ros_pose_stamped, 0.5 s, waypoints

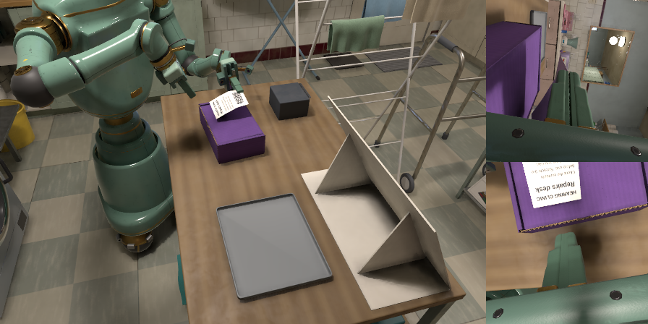R 508 -91 178, 30 36 -89, 77 -63 0, 0. L 590 53 135, 77 -63 -4, -4 -12 99, 0. Base. Camera 1109 -779 726, -38 63 -68, 86 52 0
right_pose: {position: {x: 0.5079, y: -0.0908, z: 0.1779}, orientation: {x: -0.878, y: -0.416, z: -0.217, w: 0.100}}
right_gripper: {position: 0.0000}
left_pose: {position: {x: 0.5899, y: 0.0528, z: 0.1353}, orientation: {x: 0.670, y: 0.272, z: 0.331, w: 0.607}}
left_gripper: {position: 0.0000}
base: {forward: 0.0000, left: 0.0000, turn_left: 0.000}

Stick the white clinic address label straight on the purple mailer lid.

right_pose: {position: {x: 0.5526, y: -0.0362, z: 0.1292}, orientation: {x: -0.878, y: -0.414, z: -0.219, w: 0.100}}
left_pose: {position: {x: 0.5902, y: 0.0527, z: 0.1045}, orientation: {x: 0.677, y: 0.252, z: 0.350, w: 0.597}}
left_gripper: {position: 0.0002}
base: {forward: 0.0000, left: 0.0004, turn_left: -0.001}
